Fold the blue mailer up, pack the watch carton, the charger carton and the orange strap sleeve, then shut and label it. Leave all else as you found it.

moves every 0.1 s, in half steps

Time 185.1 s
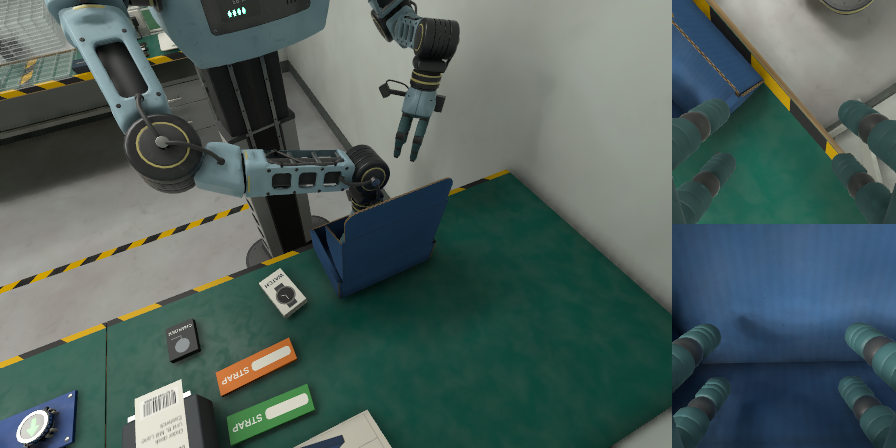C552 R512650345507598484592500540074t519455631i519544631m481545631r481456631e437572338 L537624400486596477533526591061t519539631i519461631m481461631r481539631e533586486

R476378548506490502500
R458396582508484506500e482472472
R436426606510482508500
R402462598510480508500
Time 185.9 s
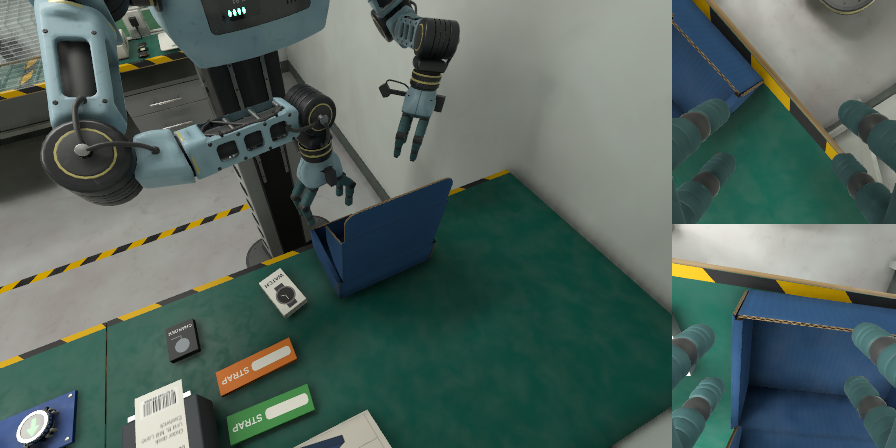C552 R485631362504600493583500556078t519453631i519547631m481547631r481453631e416567328 L536623400486596477533526591061t519539631i519461631m481461631r481539631e533586486

R348500428512480508500
R366502404510484508500e350434490
R386508390506488506500e372434502
R420544392
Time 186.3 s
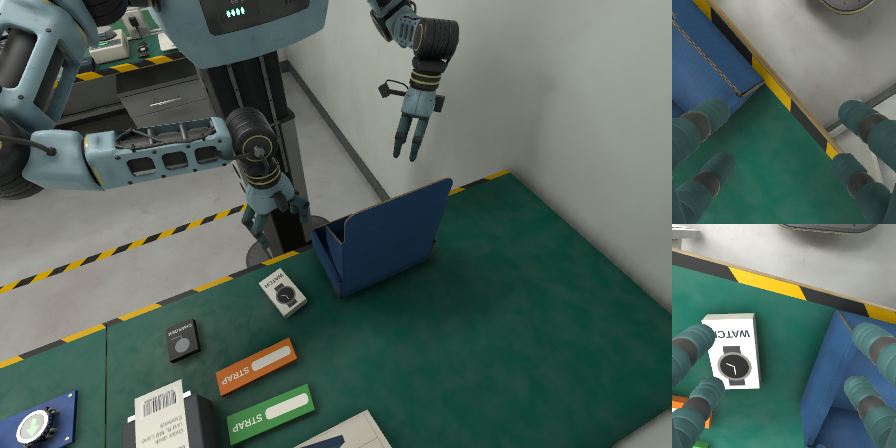C552 R463631348501600499577500564078t519453631i519547631m481547631r481453631e392558325 L536623400486596477533526591061t519539631i519461631m481461631r481539631e533586486

R450576408
R474572440500498502500
R488544470
hold
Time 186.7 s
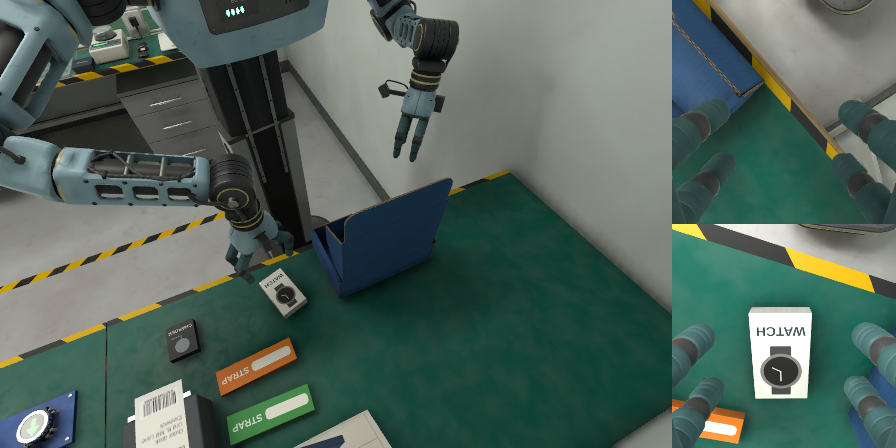C552 R457641336500600500576500565078t519453631i519547631m481547631r481453631e386557327 L536623400486596477533526591061t519539631i519461631m481461631r481539631e533586486

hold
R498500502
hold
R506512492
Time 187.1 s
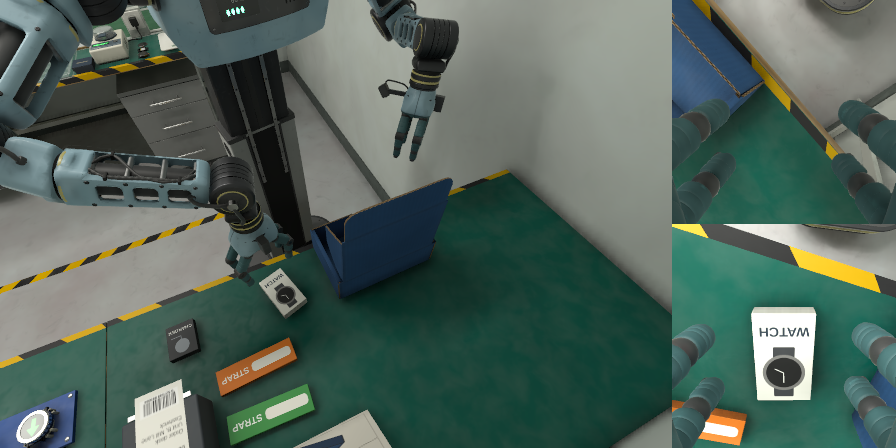C552 R456642336500600500576500565078t519453631i519547631m481547631r481453631e386557327 L536623400486596477533526591061t519539631i519461631m481461631r481539631e533586486

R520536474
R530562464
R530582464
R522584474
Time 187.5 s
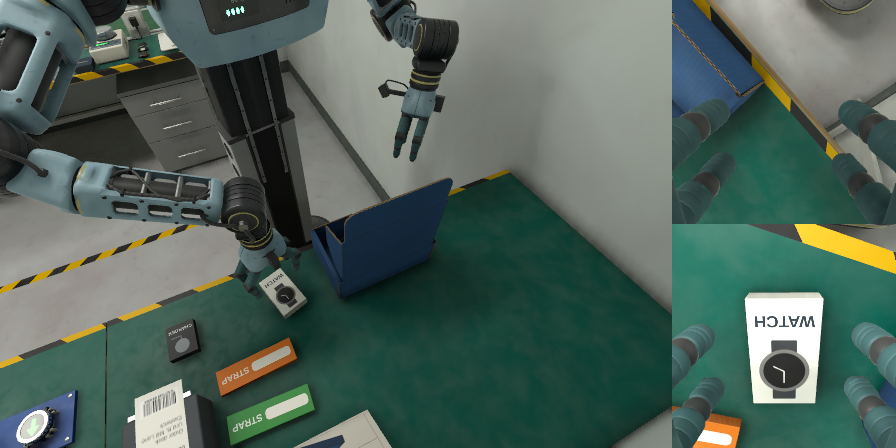C552 R460650331499600500576500565078t519453631i519547631m481547631r481453631e392561327 L536623400487596477533526591061t519539631i519461631m481461631r481539631e533586486

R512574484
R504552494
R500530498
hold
